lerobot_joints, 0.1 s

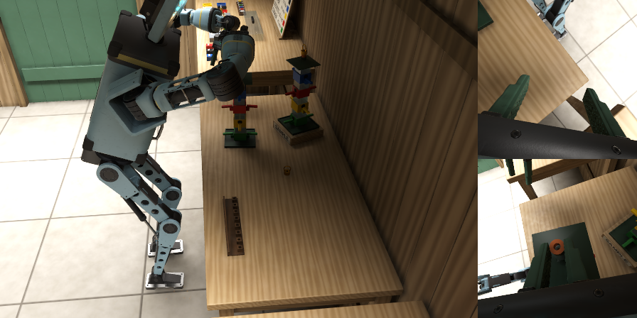R joints 138 26 -95 111 -65 47 -3, 416 66 1143, 5 66 -75, 100 -9 -1, 19. L joints 94 82 -70 112 -68 100 -109, 339 395 973, -33 -28 -90, -63 77 -1, 72. Torso joints 435. Base. Camera 287 -1628 1968, 6 79 -61, 100 -8 -1
{"right_j1.pos": 138.1, "right_j2.pos": 26.4, "right_j3.pos": -94.9, "right_j4.pos": 110.7, "right_j5.pos": -65.0, "right_j6.pos": 46.7, "right_j7.pos": -2.5, "right_grip.pos": 17, "left_j1.pos": 93.9, "left_j2.pos": 82.5, "left_j3.pos": -70.3, "left_j4.pos": 112.3, "left_j5.pos": -67.6, "left_j6.pos": 99.8, "left_j7.pos": -109.0, "left_grip.pos": 66, "t1.pos": 434.6, "forward.pos": 0.0, "left.pos": 0.0, "turn_left.pos": 0.0}

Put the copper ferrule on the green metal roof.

{"right_j1.pos": 137.8, "right_j2.pos": 26.4, "right_j3.pos": -95.8, "right_j4.pos": 111.1, "right_j5.pos": -65.7, "right_j6.pos": 45.7, "right_j7.pos": -2.3, "right_grip.pos": 1, "left_j1.pos": 93.9, "left_j2.pos": 82.5, "left_j3.pos": -70.3, "left_j4.pos": 112.2, "left_j5.pos": -67.6, "left_j6.pos": 99.8, "left_j7.pos": -109.0, "left_grip.pos": 66, "t1.pos": 434.7, "forward.pos": -0.1, "left.pos": 0.0, "turn_left.pos": 0.0}
